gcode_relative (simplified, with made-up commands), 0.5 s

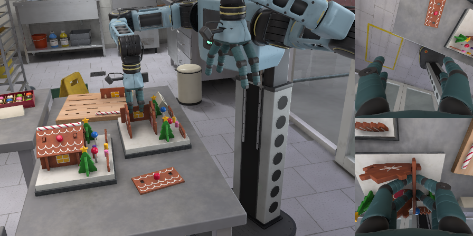R 423 -89 94, 0 -1 -100, -33 -94 0, 1, tips 19 -8 130, 19 9 131, -19 9 131, -19 -8 131. L 358 328 300, 0 0 -100, 0 -100 0, 112, tips 19 66 131, 19 -66 131, -19 -66 131, -19 66 131. Base. Camera 916 945 563, -49 -77 -41, -83 56 -4

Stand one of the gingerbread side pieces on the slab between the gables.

T1 G91 G1 X-0.7 Y-0.5 Z-10.4 A0.0 B0.0 C0.0 S0.0
